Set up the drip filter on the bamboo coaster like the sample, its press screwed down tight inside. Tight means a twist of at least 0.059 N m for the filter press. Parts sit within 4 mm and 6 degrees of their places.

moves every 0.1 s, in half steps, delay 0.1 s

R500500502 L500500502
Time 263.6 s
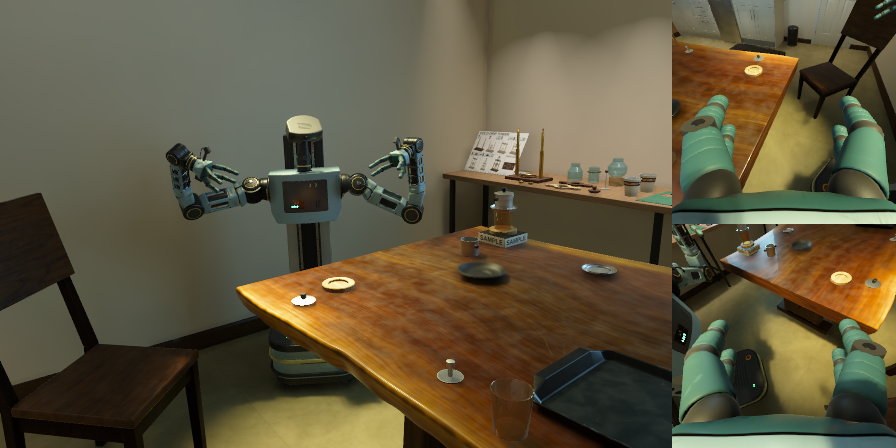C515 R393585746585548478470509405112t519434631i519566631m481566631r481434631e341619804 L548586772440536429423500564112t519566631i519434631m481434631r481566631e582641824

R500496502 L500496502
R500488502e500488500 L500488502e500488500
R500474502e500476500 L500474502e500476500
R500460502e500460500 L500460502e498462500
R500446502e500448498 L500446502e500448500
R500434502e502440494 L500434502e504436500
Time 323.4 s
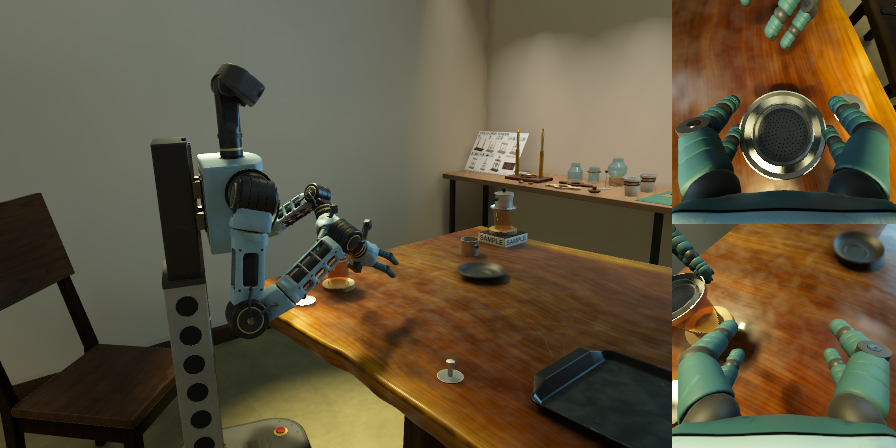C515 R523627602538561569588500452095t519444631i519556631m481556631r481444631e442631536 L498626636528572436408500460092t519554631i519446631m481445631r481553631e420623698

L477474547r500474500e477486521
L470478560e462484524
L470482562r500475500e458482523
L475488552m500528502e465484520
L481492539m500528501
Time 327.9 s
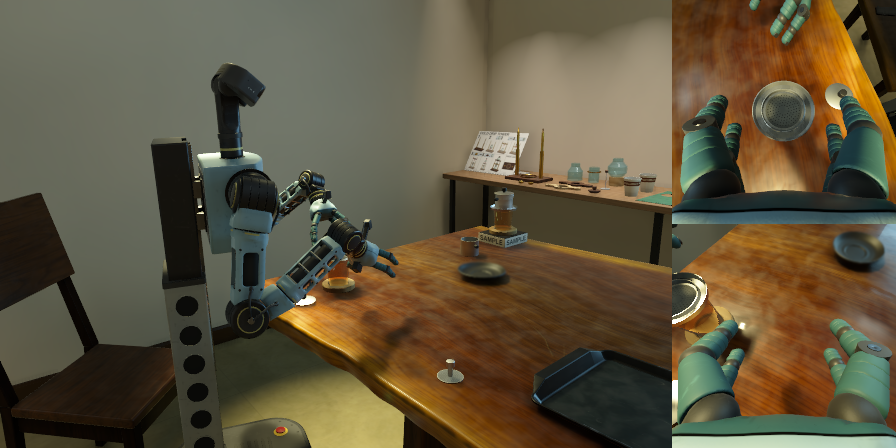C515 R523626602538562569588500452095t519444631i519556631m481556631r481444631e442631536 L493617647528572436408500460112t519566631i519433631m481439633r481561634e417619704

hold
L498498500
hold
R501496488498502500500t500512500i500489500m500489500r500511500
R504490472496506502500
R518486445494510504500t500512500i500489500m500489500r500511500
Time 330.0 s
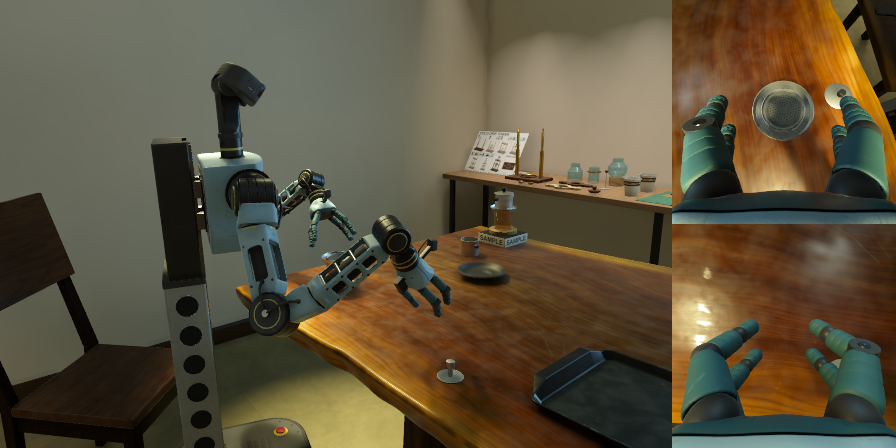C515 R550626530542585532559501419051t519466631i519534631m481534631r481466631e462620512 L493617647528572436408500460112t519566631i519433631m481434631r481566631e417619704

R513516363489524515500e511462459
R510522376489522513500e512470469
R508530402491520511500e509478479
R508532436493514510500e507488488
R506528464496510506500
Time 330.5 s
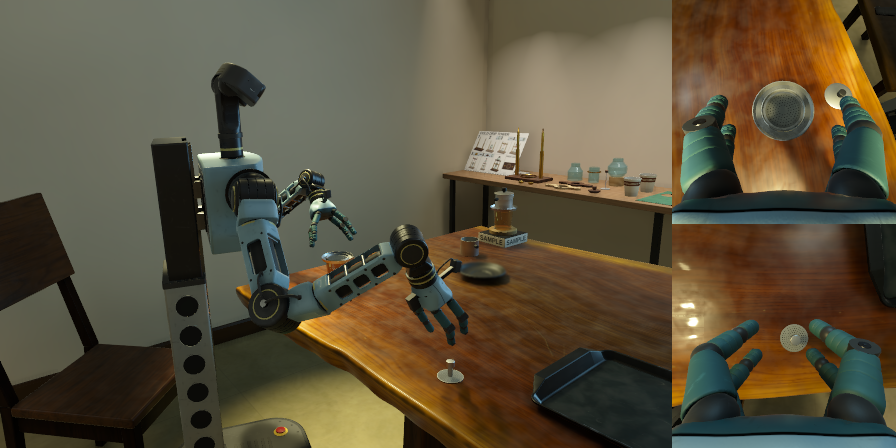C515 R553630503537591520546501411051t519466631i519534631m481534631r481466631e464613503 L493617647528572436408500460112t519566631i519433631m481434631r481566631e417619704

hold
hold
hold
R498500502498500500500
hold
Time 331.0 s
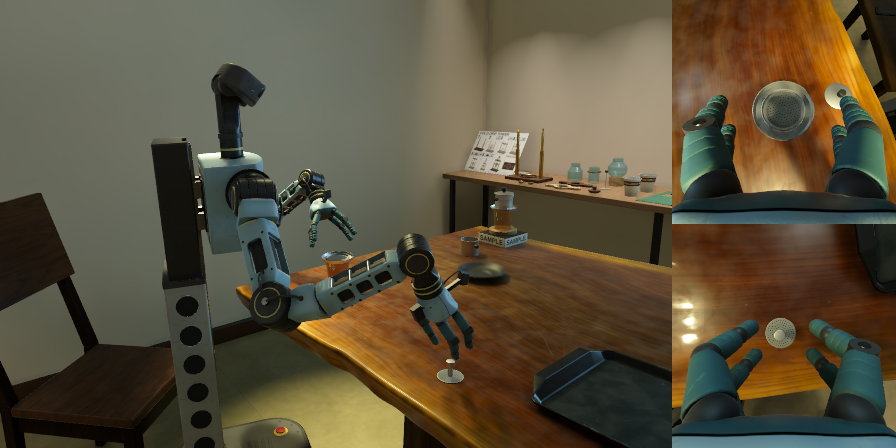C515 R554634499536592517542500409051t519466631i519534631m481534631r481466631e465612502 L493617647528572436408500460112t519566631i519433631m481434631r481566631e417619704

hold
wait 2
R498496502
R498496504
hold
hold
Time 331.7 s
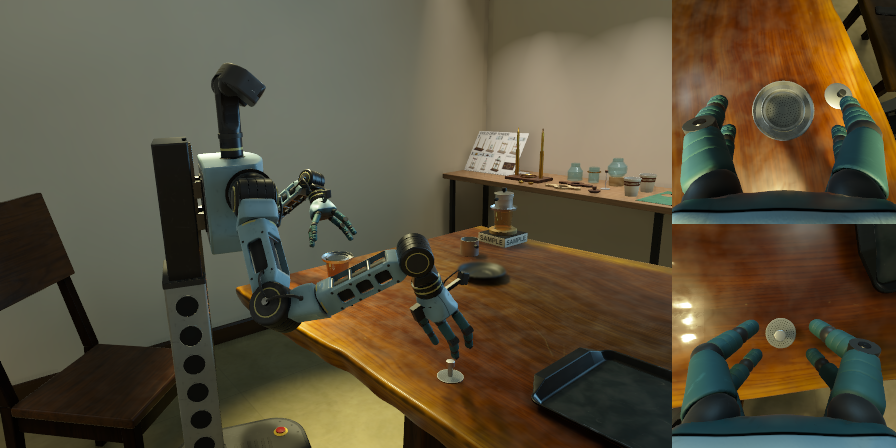C515 R554633499535592516542500409051t519466631i519534631m481534631r481466631e465612502 L493617647528572436408500460112t519566631i519433631m481434631r481566631e417619704

hold
R502512506t500505500i500495500m500495500r500505500
R507526512
R513540517t500505500i500495500m500495500r500505500
R517546517t500505500i500495500m500495500r500505500
R515542513t500505500i500495500m500495500r500505500
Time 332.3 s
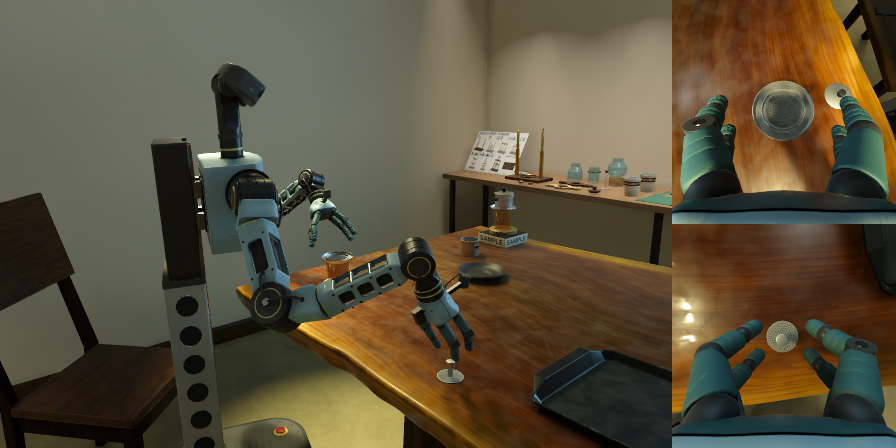C515 R555637501535592516542500409043t519471631i519530631m481530631r481470631e465613503 L493617647528572436408500460112t519566631i519433631m481434631r481566631e417619704

R511536509t500501500i500499500m500499500r500501500
R506522506t500506499i500490498m500490498r500510498
Rt500501500i500499500m500499500r500501500
Rt500507499i500490498m500490498r500510498
Rt500499501i500501501m500502501r500499501
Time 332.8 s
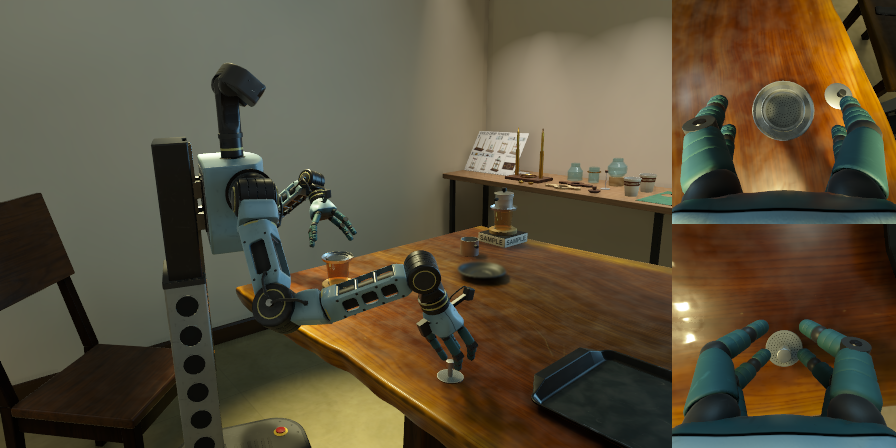C515 R558644502535592516542500409029t519477631i519523630m481523630r481477630e465614504 L493617647528572436408500460112t519566631i519433631m481434631r481566631e417619704

Rt500504501i500496501m500496501r500504501
Rt500504500i500497501m500497501r500503501
Rt500506499
Rt500506500i500495500m500494500r500505500
Rt500505500i500495500m500495500r500505500
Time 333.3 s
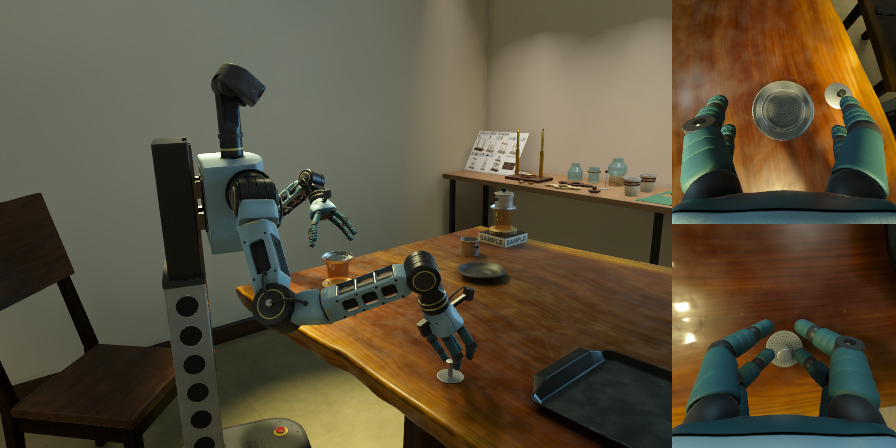C515 R558644502535592516542500409019t519483631i519518631m481518631r481482631e465614504 L493617647528572436408500460112t519566631i519433631m481434631r481566631e417619704

Rt500504500i500495500m500495500r500505500
Rt500505500i500495500m500499500r500501500
Rt500505500i500495500
Rt500505500i500495500
Rt500505500i500495500
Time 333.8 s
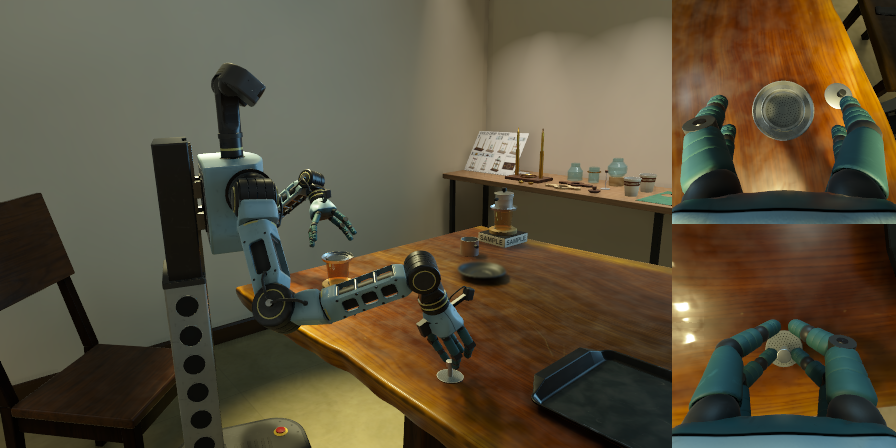C515 R558644502535592516542500409005t519490631i519512631m481516632r481484632e465614504 L493617647528572436408500460112t519566631i519433631m481434631r481566631e417619704

Rt500504500i500495500
Rt500502499i500497498m500495498r500505498
Rt500507496i500488494m500485494r500515494
Rt500514492i500478487m500474488r500525488
Rt500518489i500472481m500468482r500532482
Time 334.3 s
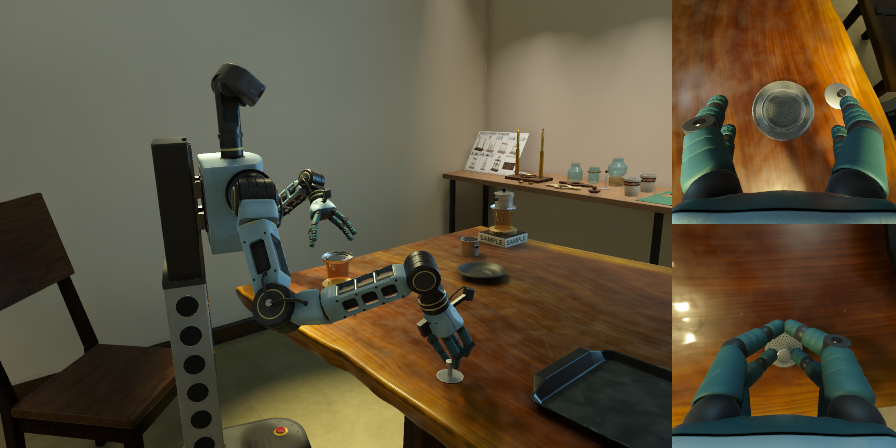C515 R558644502535592516542500409000t519495630i519507630m481514631r481486631e465614504 L493617647528572436408500460112t519566631i519433631m481434631r481566631e417619704

Rr500531482
Ri500473482
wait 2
R498488500500508500500e504504506 L500482504498490498500
R498476500500516500500e504504506 L501466510496478498500
R498458502500526500500e506504506 L506456524494466496500
R498446502500534500500e510500505 L514458537492460495500
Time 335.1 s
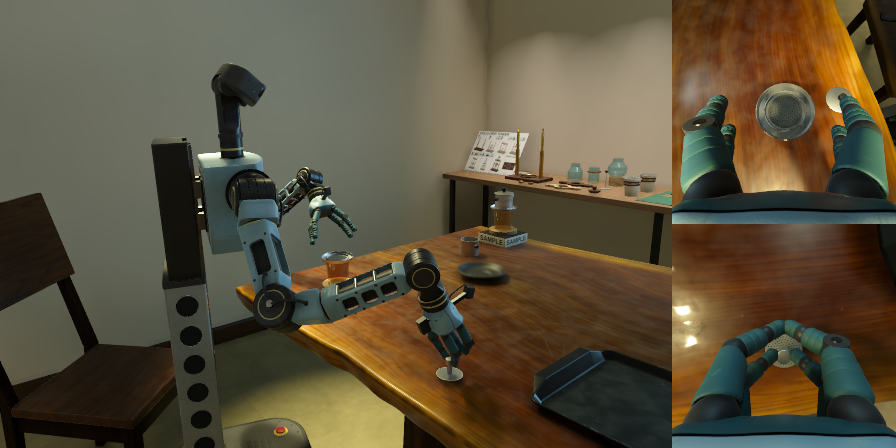C515 R558642502536592514537500407000t519496630i519506630m481513631r481486631e465614505 L494613647533571438411500454112t519566631i519433631m481434631r481566631e417619704

R498436502500540500500 L519470549492458495500
R498432502500542500500e513488491 L524482556492456495500
R498436502500540500500e509478479 L528492562492456493500
R498446502500536500500e506472472 L530498564492456493500
R498464502500524500500e503476478 L530502564494456494500
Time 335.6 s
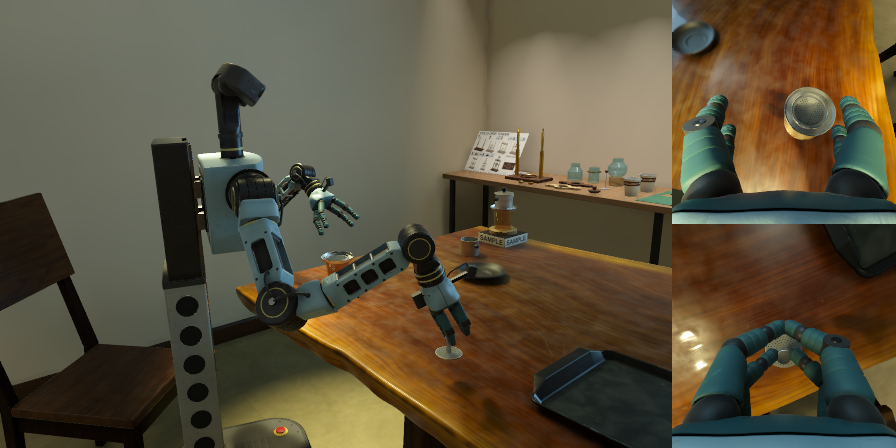C515 R558630502539592504511500401000t519496630i519506630m481513631r481486631e467613504 L499608658553566447429500430112t519566631i519433631m481434631r481566631e412619703

R498480502 L528504564494456494500
L528506564497456492500
L528506562497456492500
L526506562497454492500
L526502560499456492500e488516473
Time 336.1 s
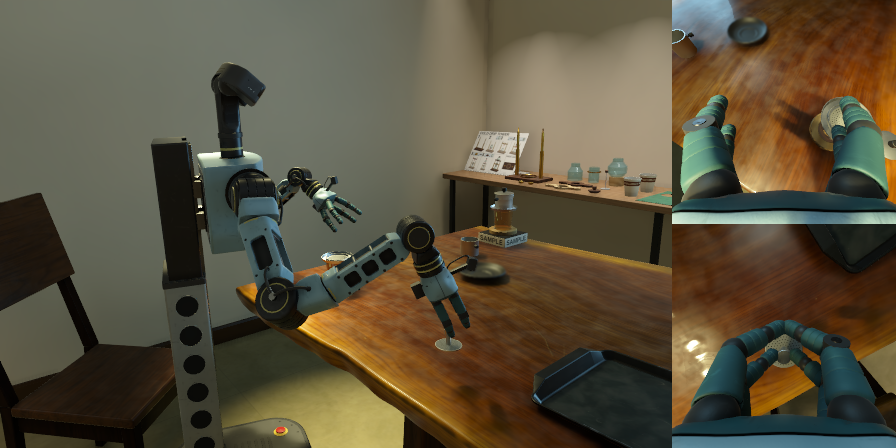C515 R558626502539592501503500400000t519496630i519506630m481513631r481486631e468610501 L505609671569561463453499412112t519566631i519433631m481434631r481566631e407621699

L523500554499460492500e494514476
L517498545501466492500e499512480
L510498529500478494500
hold
hold
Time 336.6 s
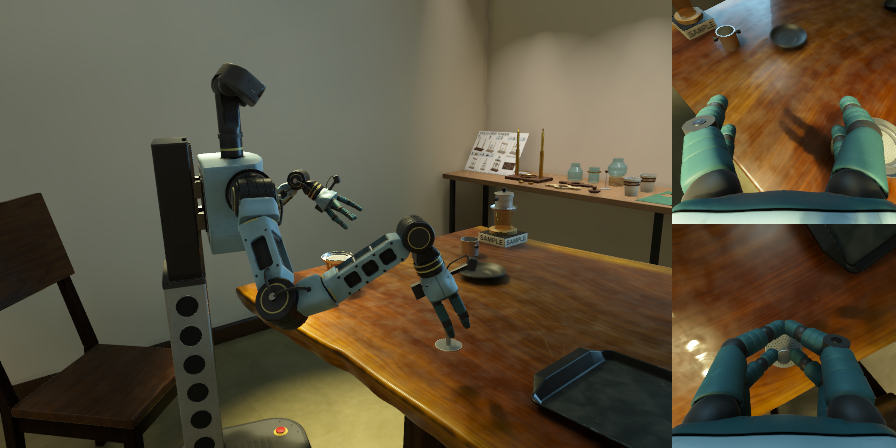C515 R558626502539592501503500400000t519496630i519506630m481513631r481486631e468610501 L510609681579558480475500403112t519566631i519433631m481434631r481566631e405623695

L498500502500498500500
hold
hold
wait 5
B500501498
B500503492
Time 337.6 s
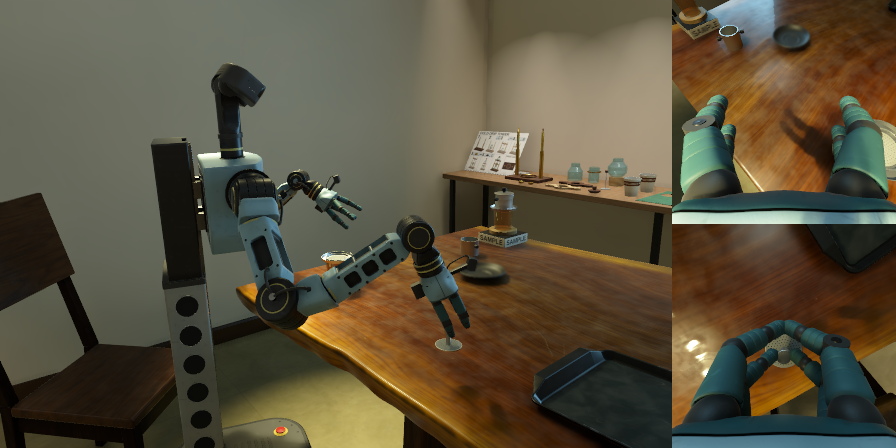C515 R558626502539592501503500400000t519496630i519506630m481513631r481486631e468610501 L510609681579558481476500403112t519566631i519433631m481434631r481566631e405623694

B500507484
B500512475
B500516467
B500519459
L498500504 B501522451
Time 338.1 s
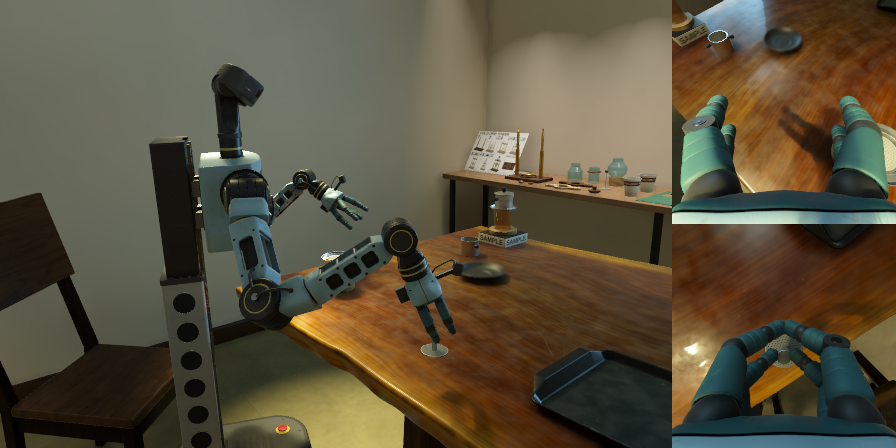C515 R547626496539592498494500400000t519496630i519506630m481513631r481486631e460610502 L515609678578558474468500405112t519566631i519433631m481434631r481566631e410623699

B501526444
B501529438
B501531432
B502533427
B502535423
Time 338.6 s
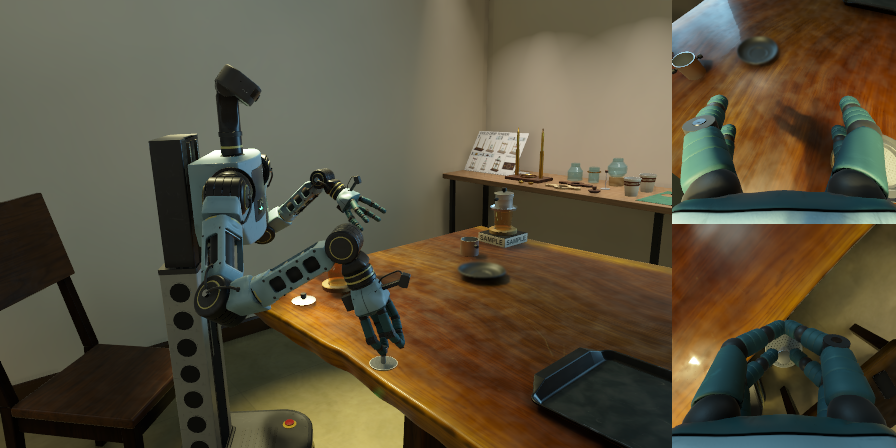C515 R518626484537592489472500404000t519496630i519506630m481513631r481486631e435610509 L527609669570558458448500415112t519566631i519433631m481434631r481566631e428623712

B502537420
B502538418
B503538416
B503538415
B502538416
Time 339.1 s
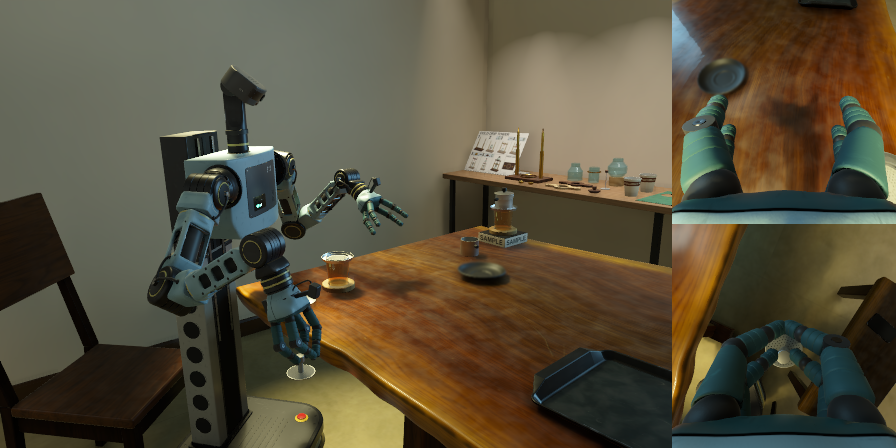C515 R476626479533592479445500416000t519496630i519506630m481513631r481486631e405610527 L539609653554558439425500434112t519566631i519433631m481434631r481566631e458623723

B502538417
B502537419
B502536423
B502534427
B502531431
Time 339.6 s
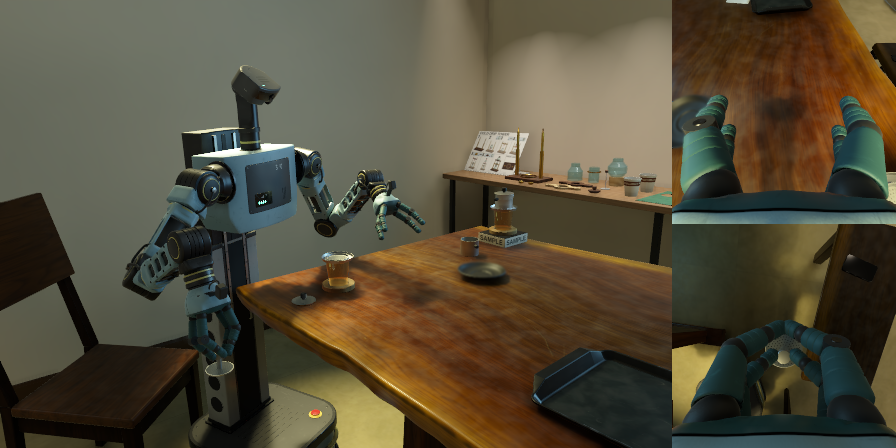C515 R434626486525592470423500436000t519496630i519506630m481513631r481486631e380610554 L546609634534558426409500459112t519566631i519433631m481434631r481566631e489623725

B501529436
B501526443
B501523450
B501519458
B500516465
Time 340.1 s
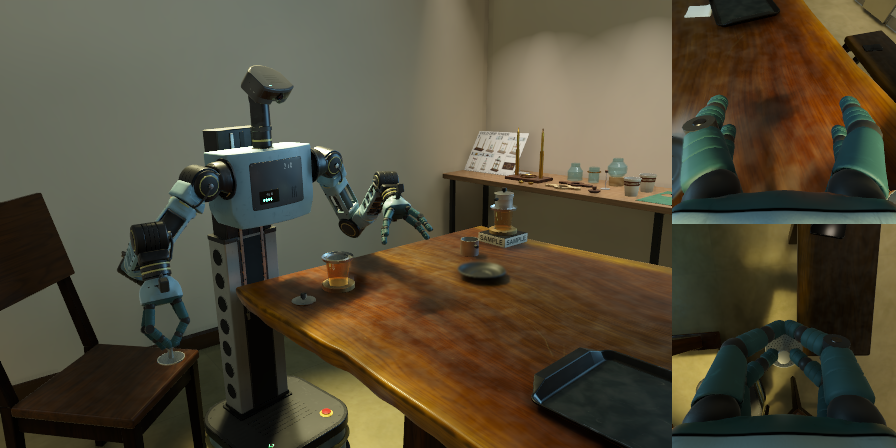C515 R407626499518592465411500454000t519496630i519506630m481513631r481486631e368610577 L548609619517558420402500479112t519566631i519433631m481434631r481566631e513623720

B500512473
B500508482
L498498502 B500504491
B497504497
B490508500
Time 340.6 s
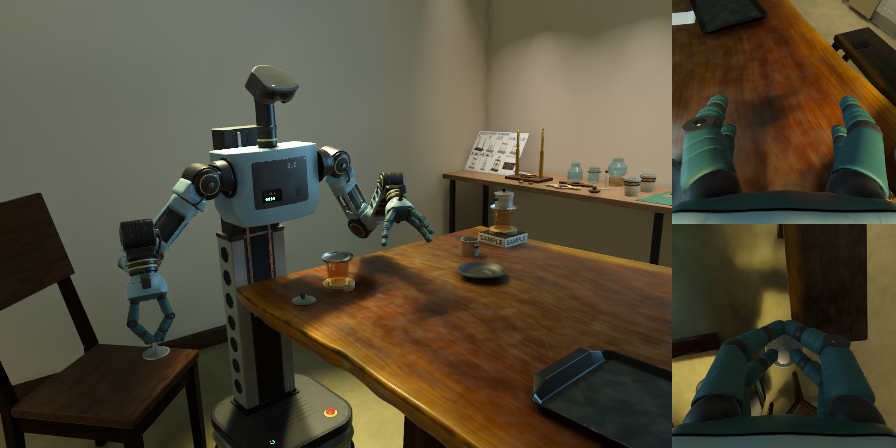C515 R398626504515592464408500461000t519496630i519506630m481513631r481486631e364610588 L547609614511558419401500487112t519566631i519433631m481434631r481566631e521623716

B481515501
B471522501
B463529500
B456535500
B452539500
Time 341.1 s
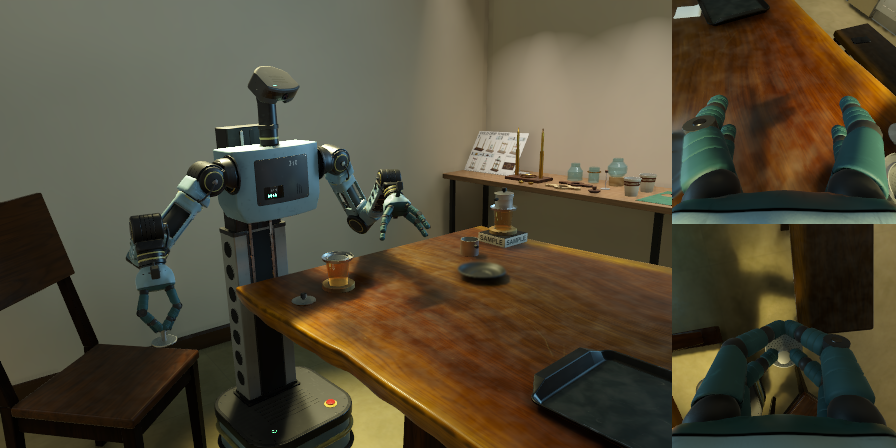C515 R398626522515592464408500461000t519496630i519506630m481513631r481486631e364610602 L547609632511558419401500487112t519566631i519433631m481434631r481566631e521623732

B449541500
B448541500
B449540500
B452537500
B457534500
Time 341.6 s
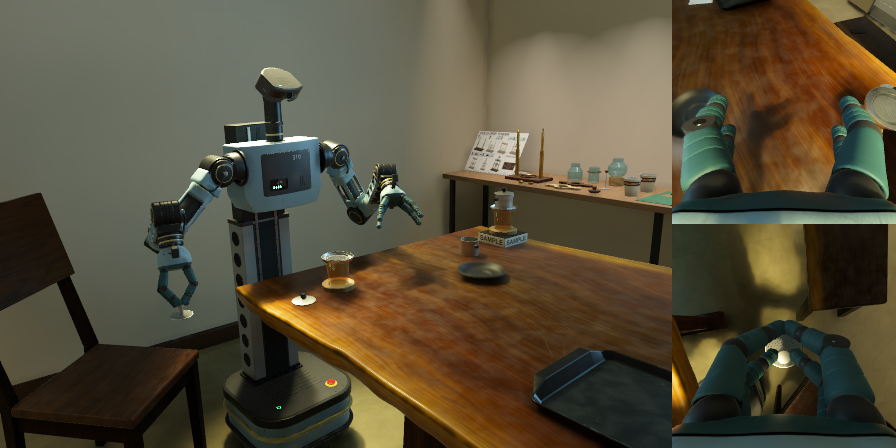C515 R399626557515592464408500461000t519496630i519506630m481513631r481486631e365610636 L548609666511557419401500487112t519566631i519433631m481434631r481566631e522623765

B464529500
B472522500
B481514500
B491507500
hold
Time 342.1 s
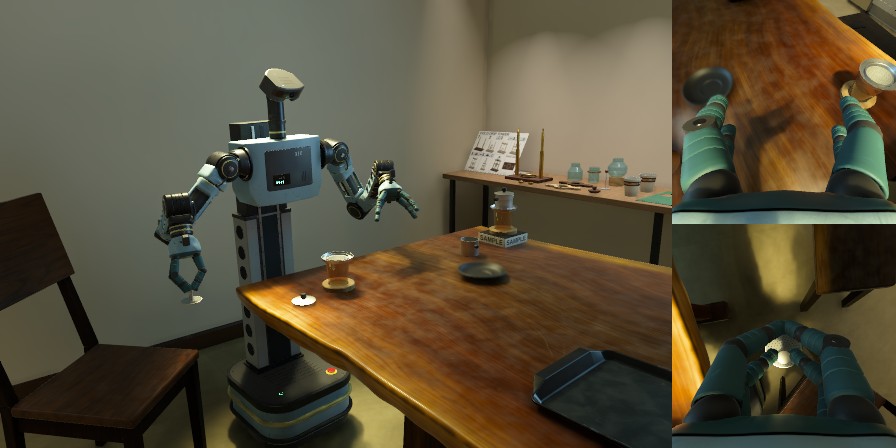C515 R399626577515592464408500461000t519496630i519506630m481513631r481486631e365610658 L548609686511557419401500487112t519566631i519433631m481434631r481566631e522623787

hold
hold
hold
hold
hold
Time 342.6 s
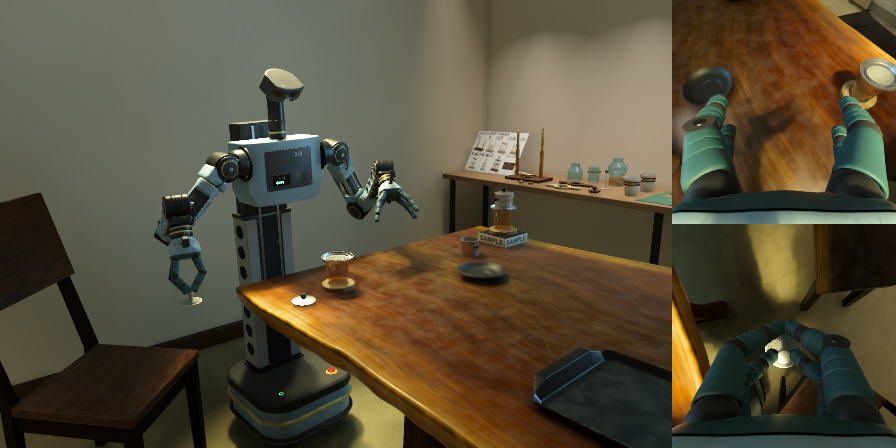C515 R399626576515592464408500461000t519496630i519506630m481513631r481486631e365610659 L548609686511558419401500487112t519566631i519433631m481434631r481566631e522623788

hold
L515496511500496500500t500493500i500508500m500507500r500493500
L535494522500492500500t500488500i500512500m500512500r500488500
L568502529498486500500t500489500i500511500r500489500
L598514528498482500500t500499500i500503500m500503500r500497500e502498506
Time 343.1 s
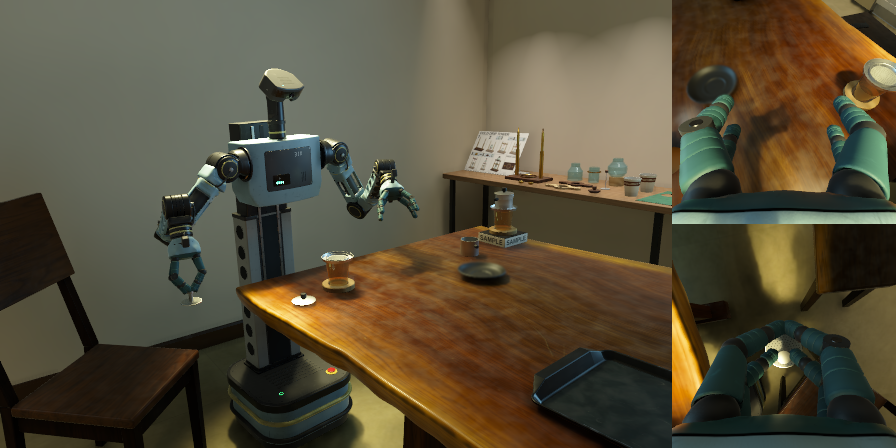C515 R399626576515592464408500461000t519496630i519506630m481513631r481486631e365610659 L551609687513558419401500484099t519557632i519442632m481442632r481558632e522623789

L618526530498478500500t500495500i500509501m500509501r500491501e502498502
L628532534500476500500t500499500i500501500m500501500r500499500e502498502
L627536544500474498500t500495501i500506501m500506501r500494501e500498504
L625538554500474498500t500501499i500497499m500497499r500503499e497498508
L620542564498474498500t500498500i500503500m500503500r500497500e495500510
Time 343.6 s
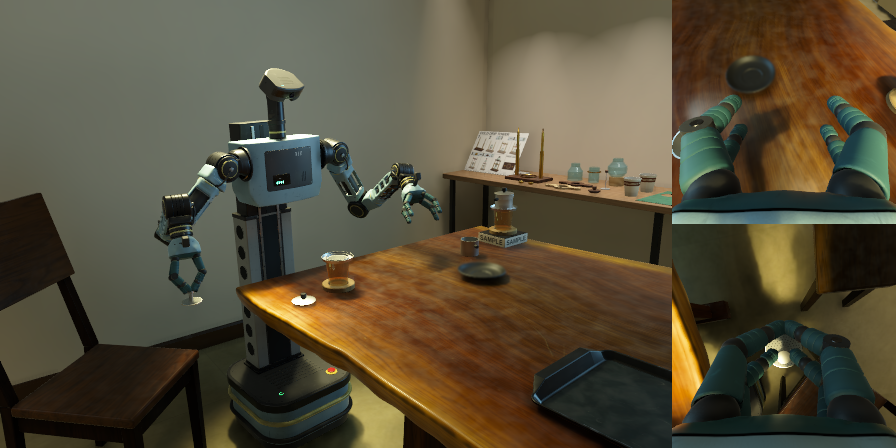C515 R399626576515592464408500461000t519496630i519506630m481513631r481486631e365610659 L575614694525557422405499470088t519553632i519448632m481449632r481551632e523622790

L616542570498474498500t500495500i500509500m500508500r500491500e493498510
L611544577500472498500t500499500i500501500m500501500r500499500e493498512
L605546581500472498500t500502499i500497499m500497499r500504499e493498510
L597548579500474498500e495500508
L586548568500478498500m500496499r500504499e498500502
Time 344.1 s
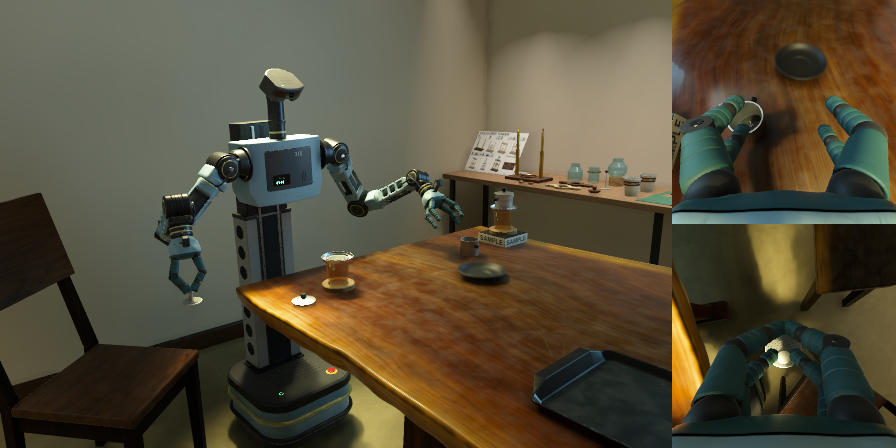C515 R399626576515592464408500461000t519496630i519506630m481513631r481486631e365610659 L598623708538556427411500454086t519552631i519450632m481450632r481550632e522622792

L567542542500482498500
L547536519500486500500
L528522504
hold
hold
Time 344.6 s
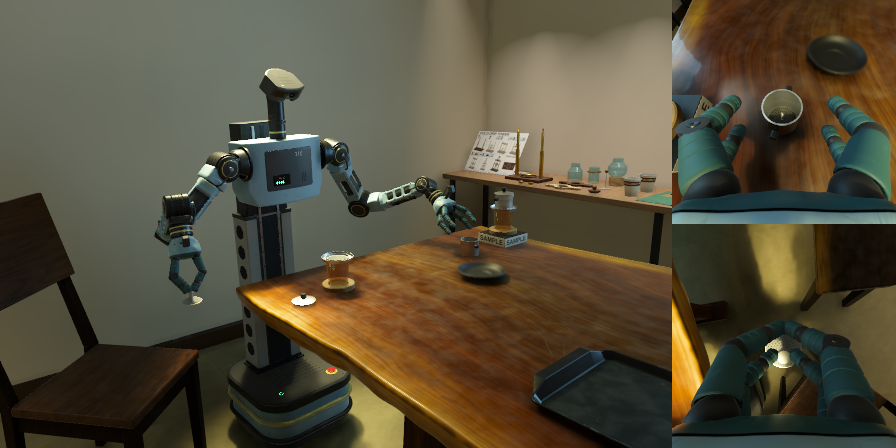C515 R399626576515592464408500461000t519496630i519506630m481513631r481486631e365610659 L610631715545556431416499445089t519553631i519447631m481447631r481553631e522622791

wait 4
L500500500
hold
hold
hold
L505506492t500499500i500501500m500501500r500499500
L511512485t500494501i500508501m500508501r500492501
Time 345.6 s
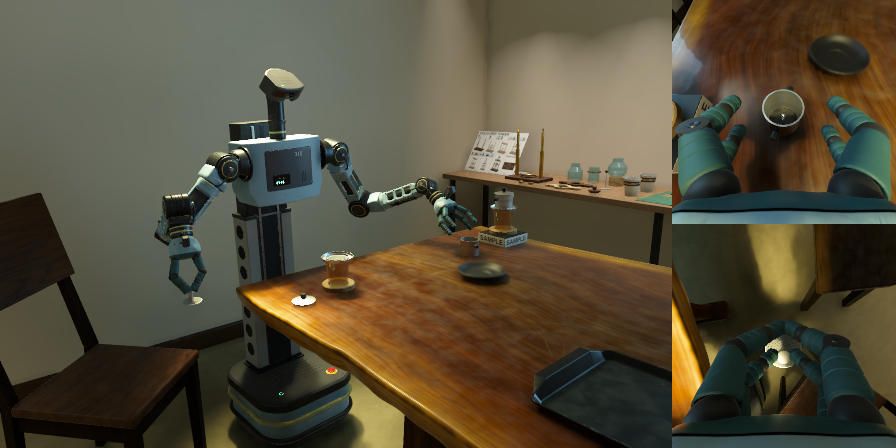C515 R399626576515592464408500461000t519496630i519506630m481513631r481486631e365610659 L610631714546556431417500445089t519553631i519447631m481447631r481553631e522622791

L520522473t500497500i500502500m500503500r500497500
L524528468t500493501i500510501m500510501r500490501
L524528466t500501500i500499500m500499500r500501500
L522526469
L518522473i500496499m500496499r500504499
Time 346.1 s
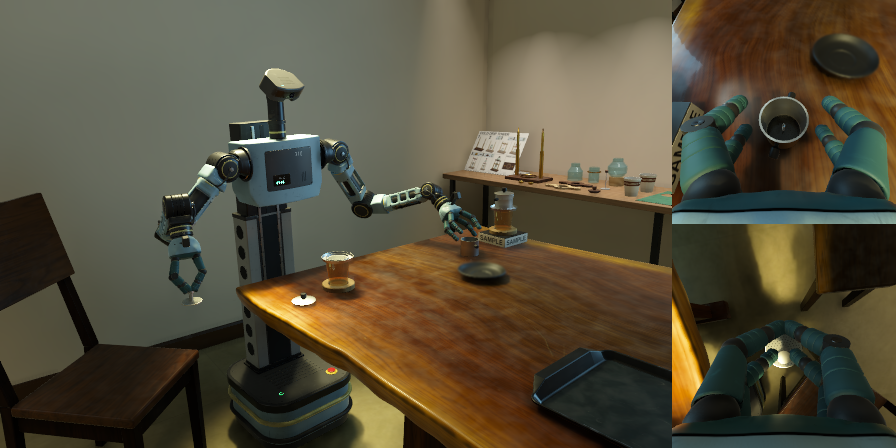C515 R399626576515592464408500461000t519496630i519506630m481513631r481486631e365610659 L614636708546556431417499445078t519548631i519454632m481453632r481547632e526622787

L513516481
L509510489
hold
hold
Lt500495500i500506500m500506500r500494500
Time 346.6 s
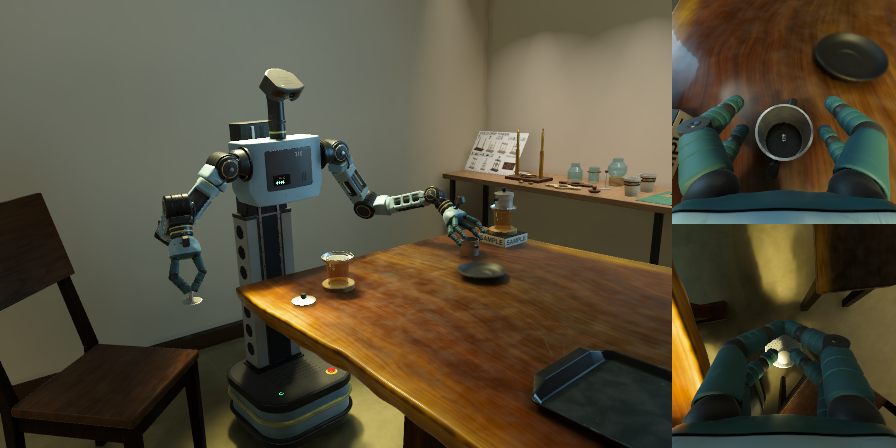C515 R399626576515592464408500461000t519496630i519506630m481513631r481486631e365610659 L617639705546556431417500445083t519550631i519450631m481450631r481550631e528622783

Lt500489500i500512500m500512500r500488500
Lt500489500i500512500m500513500r500487500
Lt500489500i500511500m500511500r500489500
Lt500496500
Lt500492499i500514499m500514499r500486499
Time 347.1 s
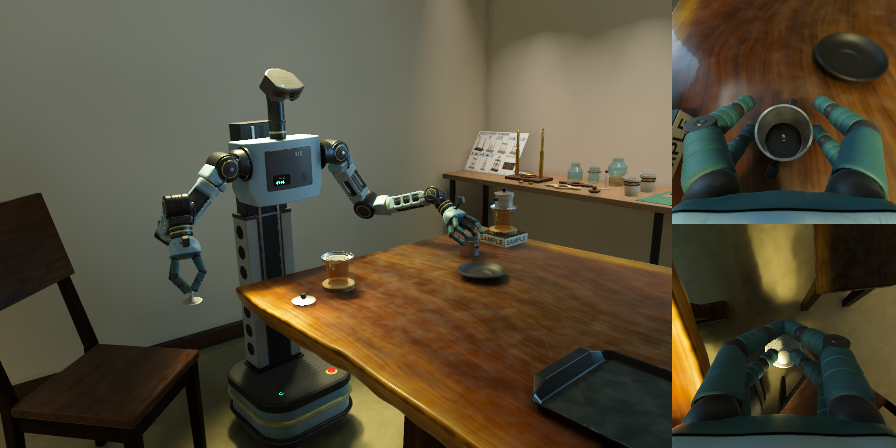C515 R399626576515592464408500461000t519496630i519506630m481513631r481486631e365610659 L617639705546556431417500445058t519537631i519463631m481461631r481539631e528622783

Lt500488498i500521496m500524496r500476496
Lt500487497i500521495m500526495r500474495
Lt500503501i500493501m500504500r500496500
Lr500496500
Lm500505500r500495500
